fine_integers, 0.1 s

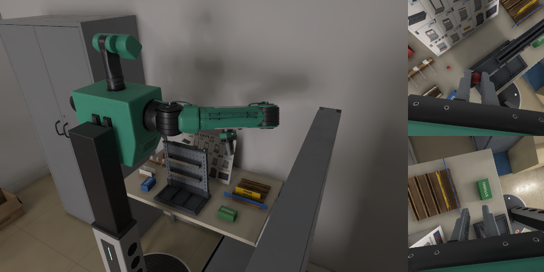R 458 -345 351, -27 -30 -92, -96 11 25, 22. L 411 69 377, 33 -34 -88, -72 -70 0, 17. Base. Camera -706 -856 1149, 76 44 -48, 49 -87 -4
45760,-34476,35086,18614,-19932,412,2212,41110,6867,37692,26464,-11220,6648,1656,0,0,0

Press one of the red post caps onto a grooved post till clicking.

45769,-34493,35079,18608,-19929,424,2212,41106,6863,37570,26489,-11207,6648,0,-2,3,-2
